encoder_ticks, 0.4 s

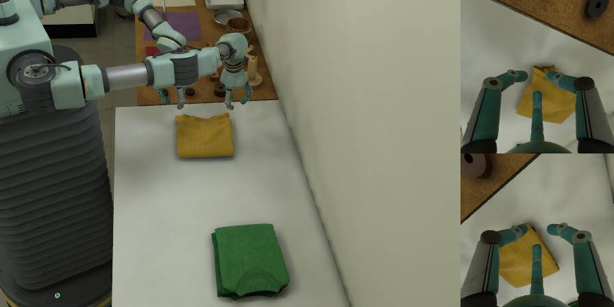R joints 90 11 -111 47 -103 82 -83, 676 -133 891, 11 0 -99, 9 -100 1, 38, tips 0 -26 147, 24 14 147, -23 13 147. L joints 89 6 -103 88 -120 90 86, 489 -44 890, 5 -1 -100, 87 50 3, 38, tips 0 27 147, 23 -13 147, -23 -13 147. Torso joints 385. Base. Camera -58 -1279 1995, 38 59 -71, 87 -48 6
3068,2177,787,2587,876,2976,1102,38,0,-26,147,24,14,147,-23,13,147,3056,2111,874,3046,678,3072,3031,38,0,27,147,23,-13,147,-23,-13,147,385,0,0,2048

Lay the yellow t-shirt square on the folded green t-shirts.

3070,2176,786,2587,878,2984,1103,42,0,-30,147,26,15,147,-26,15,147,3054,2113,878,3048,675,3071,3049,43,0,31,147,26,-15,147,-26,-15,147,385,0,0,2048
